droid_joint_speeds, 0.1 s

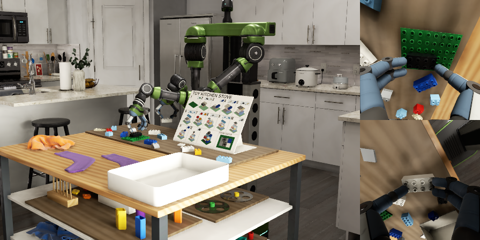R joints -20 -4 138 148 104 36, 409 -160 957, 0 0 -100, -85 53 0, 44, tips 0 -31 130, 12 30 131, -12 30 131. L joints -35 43 59 156 69 38, 672 -140 921, 2 -1 -100, 100 1 2, 52, tips 0 37 135, 12 -32 132, -12 -32 132. Torso joints 609. Base. Camera 2240 1679 1410, -72 -68 -18, -69 73 0

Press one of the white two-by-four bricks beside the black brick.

[-0.01, 0.00, 0.00, -0.01, 0.00, 0.00, 0.77, 0.000, 0.000, 0.000, 0.000, 0.000, 0.000, 0.000, 0.000, 0.000, -0.02, -0.49, 0.96, -0.15, 0.30, 0.10, 0.60, 0.000, 0.000, 0.000, 0.000, -0.012, 0.003, 0.000, -0.010, 0.003, 0.000, 0.000, 0.000, 0.00]
